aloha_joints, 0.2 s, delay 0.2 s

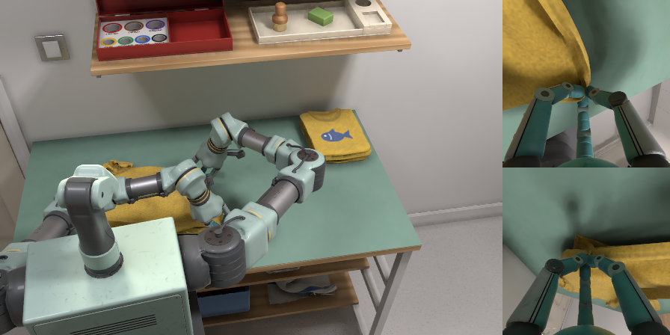R joints 77 52 -84 92 -116 74 51, 584 -266 841, 27 29 -92, -83 55 -8, 1, tips 0 -6 147, 2 7 147, -11 4 141. L joints 70 -17 -84 82 -140 94 -12, 356 -276 831, -3 -34 -94, 18 -93 33, 1, tips 0 5 146, 11 -6 140, -3 -8 148. Torso joints 315. Base. Camera -563 -117 1993, 69 -19 -70, -25 -97 1
[1.221, -0.289, -1.468, 1.436, -2.435, 1.640, -0.208, 0.00, 0.000, 0.005, 0.146, 0.011, -0.006, 0.140, -0.003, -0.008, 0.148, 1.338, 0.905, -1.460, 1.604, -2.031, 1.293, 0.887, 0.00, 0.000, -0.006, 0.147, 0.002, 0.007, 0.147, -0.011, 0.004, 0.141, 0.315, 0.000, 0.000, 0.000]

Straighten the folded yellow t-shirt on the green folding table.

[1.228, -0.276, -1.489, 1.480, -2.429, 1.626, -0.255, 0.16, 0.000, -0.020, 0.128, -0.005, 0.003, 0.131, 0.028, 0.016, 0.117, 1.360, 0.864, -1.499, 1.592, -2.055, 1.364, 0.917, 0.17, 0.000, 0.020, 0.129, -0.027, -0.016, 0.118, 0.007, -0.004, 0.129, 0.315, 0.000, 0.000, 0.000]
